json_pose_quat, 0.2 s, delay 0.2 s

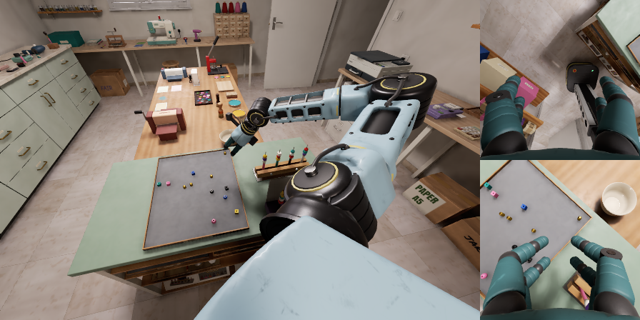R 423 -474 157, 48 1 -88, 3 -100 0, 32, tips 19 -24 131, 19 24 131, -19 24 131, -19 -24 131. L 402 318 359, 0 0 -100, 0 -100 0, 112, tips 19 66 131, 19 -66 131, -19 -66 131, -19 66 131. Base. Head -54 46. Camera 99 -66 620, 40 -57 -72, -81 -58 0
{"right": {"position": [0.423, -0.474, 0.157], "rotation": [0.002, -0.968, -0.013, -0.250], "gripper": 0.032, "thumb": [0.019, -0.024, 0.131], "index": [0.019, 0.024, 0.131], "middle": [-0.019, 0.024, 0.131], "ring": [-0.019, -0.024, 0.131]}, "left": {"position": [0.402, 0.318, 0.359], "rotation": [0.001, -1.000, 0.000, 0.001], "gripper": 0.112, "thumb": [0.019, 0.066, 0.131], "index": [0.019, -0.066, 0.131], "middle": [-0.019, -0.066, 0.131], "ring": [-0.019, 0.066, 0.131]}, "base": [0.000, 0.000, 0.000], "head": [-0.950, 0.801]}

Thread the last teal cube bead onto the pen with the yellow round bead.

{"right": {"position": [0.512, -0.373, 0.128], "rotation": [0.040, -0.958, -0.171, -0.227]}, "left": {"rotation": [0.000, -1.000, 0.000, 0.001]}}
